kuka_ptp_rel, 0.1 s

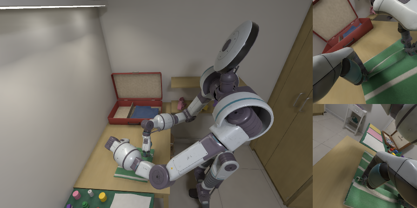R joints 22 21 -31 106 52 -80 -44, 507 -12 43, 0 -1 -100, 15 99 -1, 0, tips 19 45 154, 26 63 155, 5 60 154. L joints 56 16 -58 64 82 -71 -68, 695 -42 44, -1 -1 -100, 15 99 -1, 0, tips 20 -45 154, 25 -66 155, 5 -63 155. Torso joints 569. Base. Camera 333 739 1056, 9 -82 -56, -100 -7 -6

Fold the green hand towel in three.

R: PTP_REL {A1 -0.13, A2 -0.39, A3 0.22, A4 -0.24, A5 -0.32, A6 -0.10, A7 -0.30}
L: PTP_REL {A1 -0.03, A2 0.01, A3 0.04, A4 -0.19, A5 0.03, A6 0.06, A7 -0.25}
